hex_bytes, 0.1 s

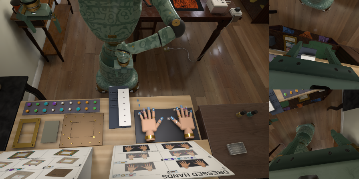R -400 540 607, 1 100 1, -100 1 -6, 110. L -26 826 551, 0 100 -1, 100 0 8, 80. Base. Camera 1682, 5 88 47, 100 -5 0

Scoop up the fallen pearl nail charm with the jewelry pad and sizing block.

8008008008008008000008117FC8177737718D395D800800800
